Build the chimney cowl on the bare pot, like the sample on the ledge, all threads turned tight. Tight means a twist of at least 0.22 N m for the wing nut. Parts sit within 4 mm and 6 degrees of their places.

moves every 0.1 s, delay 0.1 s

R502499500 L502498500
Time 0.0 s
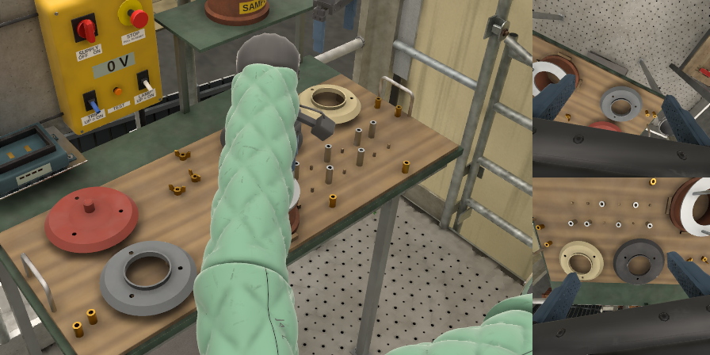C541 R539669562500600500442500418110e654633611 L505666440500600500443500418110e509632316

B499503497
B498512491
L501499499 B496524482
B493535474
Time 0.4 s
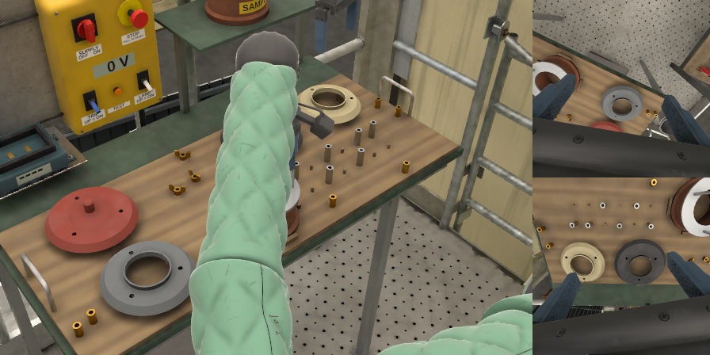C541 R541669562500600500441500419110e655633609 L505666441500600500441500419110e506632315

B491544467
B491551462
B491553460
B490555458
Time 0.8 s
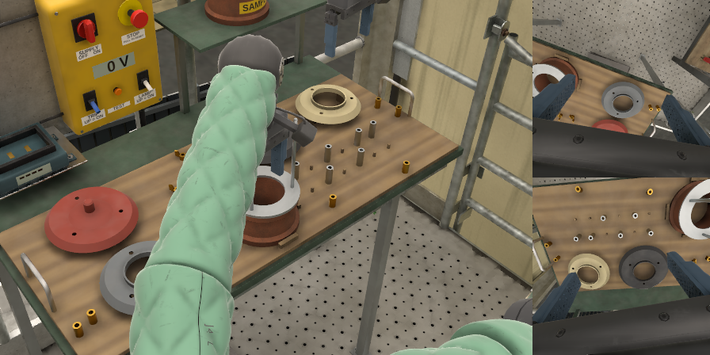C541 R547668555500600500433500426110e665633593 L499665438500600500433500426110e489632314

B491552461
B492547465
B493537472
B495527479
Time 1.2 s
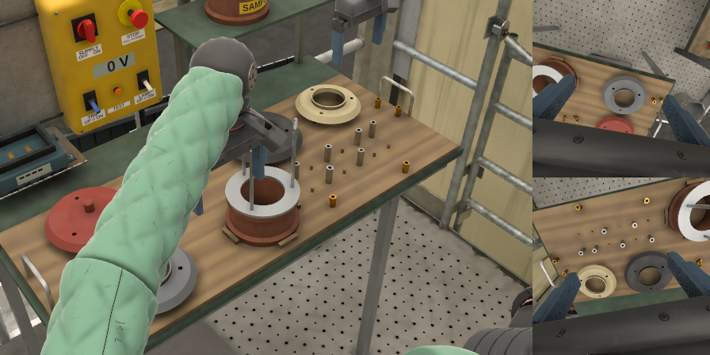C541 R551669549501600500426500433110e674633572 L491666437501600500426500433110e467632316

B497517487
hold
hold
hold
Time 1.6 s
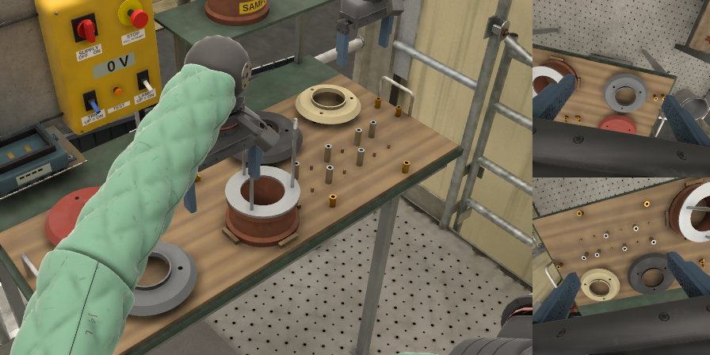C541 R553669547500600500423500436110e678633565 L489666438500600500423500436110e459631318

hold
hold
hold
hold
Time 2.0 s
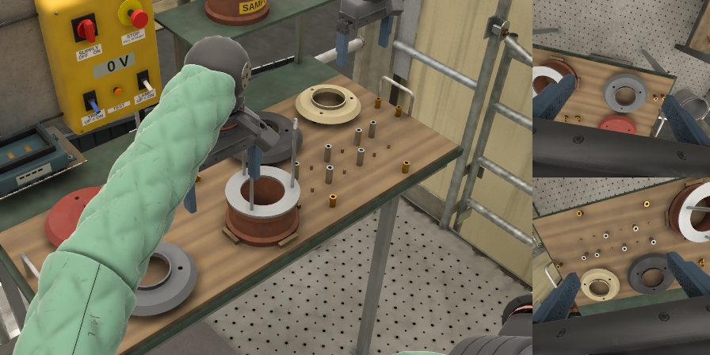C541 R553669546500600500423500436110e677633565 L489666438500600500423500436110e460632317

R502499501
hold
hold
R505509505497503498500 L495507499498494499500
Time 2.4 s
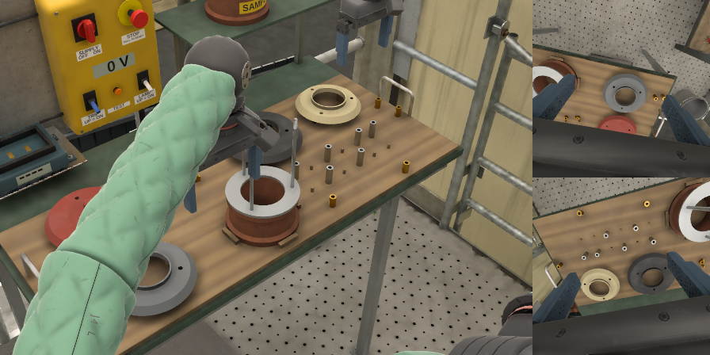C541 R553669547500600500423500436110e677633565 L489666438500600500423500436110e460632317

R509521512494507496500 L488515498496488497500
R512533520491510494500 L484520499496485495500
R514537524489512493460e502523506 L483520499496484495500
R516539525488513493460e503525506 L482522499496483495500
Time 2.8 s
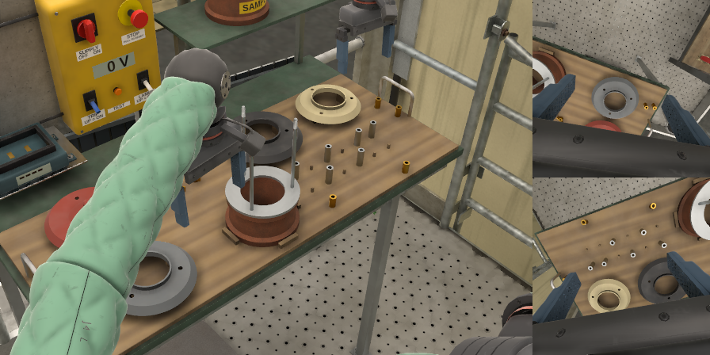C541 R557679553506599490417500445110e678638566 L483673437506600496435501424110e459635317

R517539525488514493460e502526506 L483522498496483494460
R516538524488513494460e503525505 L483521498496483494460
R515538524487513495462 L483521499497483494460
R514538525487513495500 L483521500497482494460
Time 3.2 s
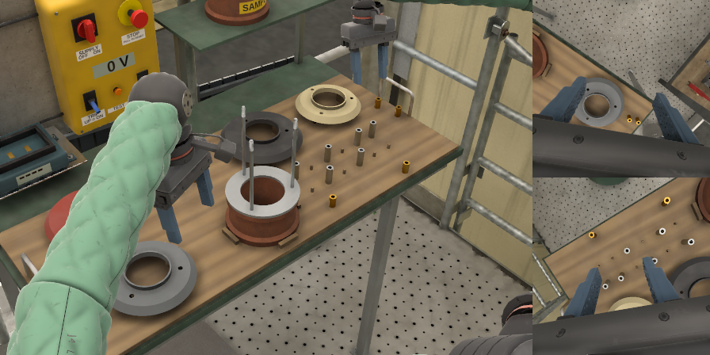C541 R563696563512595470407500462043e682648568 L475683437517598492457500410074e458639315

R513538524487513496500 L483520500498483494468
R513539524487513497500 L482522500498483493500e498507500
R512537523487513498500 L483521500499483493500
R512538523486513498500e499527502 L483520500499483493500
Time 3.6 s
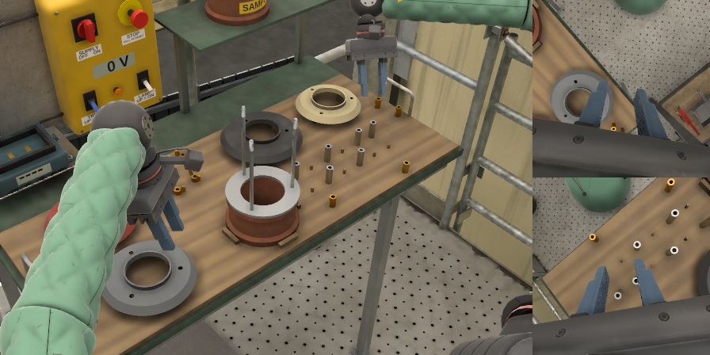C541 R568713574510586450402500481034e685660570 L467693437529596495481500402034e457644313

R511539522486513499500e497528502 L483521501499483493500
R509540521486513499500e496530501 L482522501500483493500
R507539518487512500500e493529501 L482522501501483494500
R505533511490510500500 L482521501501483494500
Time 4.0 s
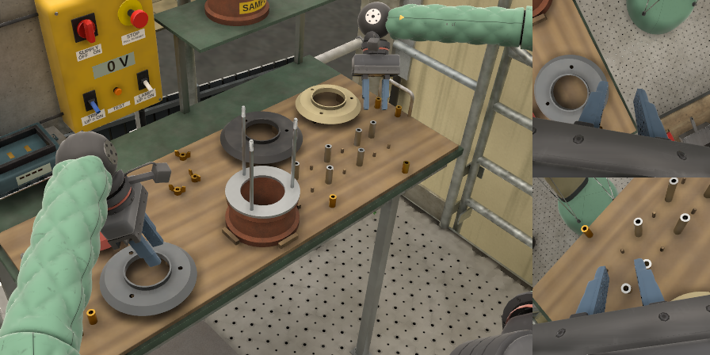C541 R572731583500573432400500500034e687671570 L459703437539592503507500400034e457649311

R503525505493507501500 L482520502501483493500
R501513501 L482521502502483493500
R501503500500501500500 L482520502503483493500
L481520502503483494500
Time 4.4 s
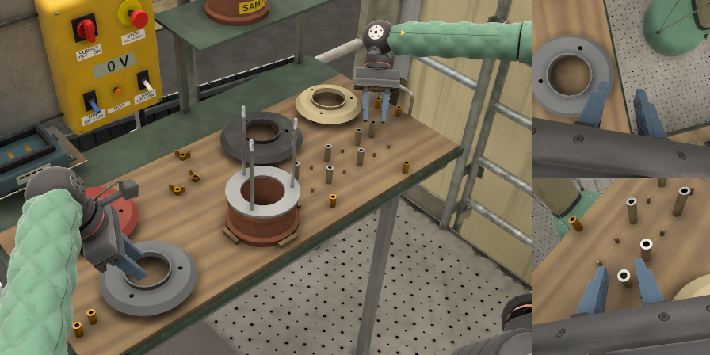C541 R572740586493567426400500509034e688679570 L451712438546587515532500405034e457655307

L481521502503483494500
L481521502503483494500
L481521503504483494500
R501499500 L480521503505482495500
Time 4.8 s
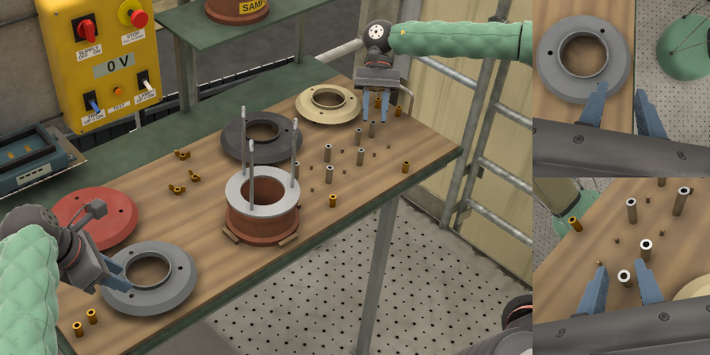C541 R572740586493567426400500509034e688678570 L442722439549582531554499416034e458660304

L480521503505482495500e500506499
L480521502505483495500e499508501
L480520503506483495500e500512498
L481522502506483496500e500514498
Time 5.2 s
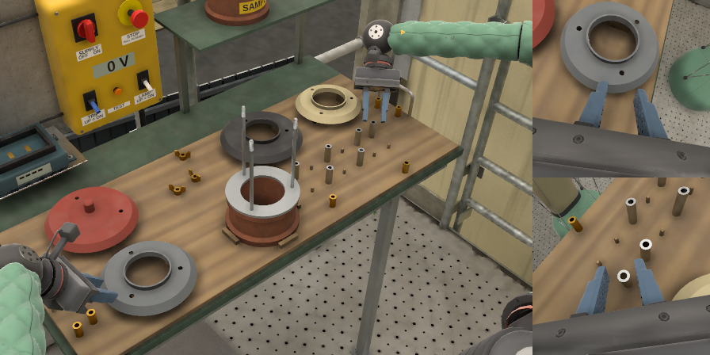C541 R572740586493567426400500509034e688679570 L433732441545575549574500433034e459664301

L482520502506483496500
L487518502504487497500
L493513501503492499500
L498507501
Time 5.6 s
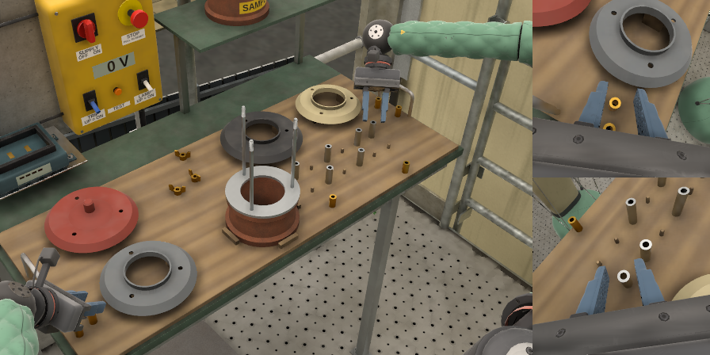C541 R572740586493567426400500509034e688679570 L426741442537569562586499450034e461669297

hold
hold
L501498499
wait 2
L502497500
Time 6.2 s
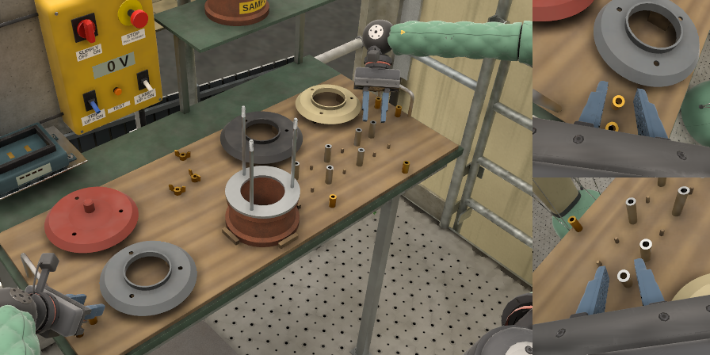C541 R572740586493567426400500509034e688679570 L425742442536568564587500451034e461670297

R502498500 L502496500
L502496499
R502498499
hold
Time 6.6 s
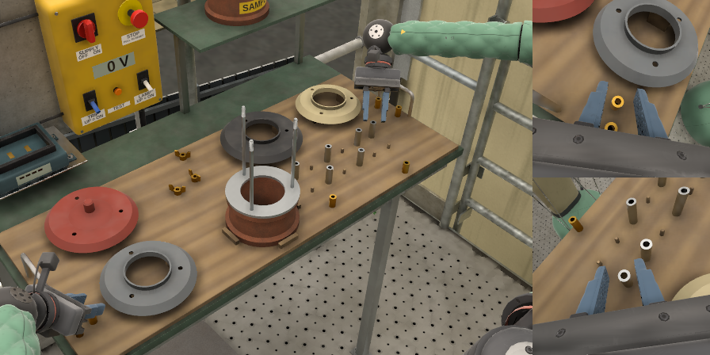C541 R572740586493567426400500509034e688678570 L425742441536568564587500451034e461670297

hold
R501506500
R500513499
R500515499499500500500
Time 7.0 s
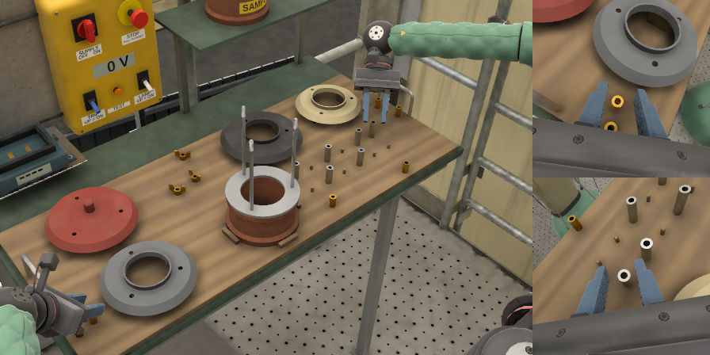C541 R572741586493567426400500509034e688679570 L425742441536568564587500451034e461670297

R500511499
R501506499
hold
hold
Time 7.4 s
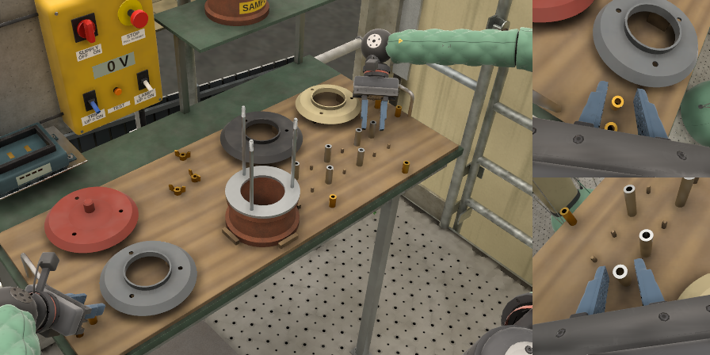C541 R572746585494566426400500509034e687682570 L425742442536568564587500451034e461670297

R501498500500500501466
hold
hold
hold
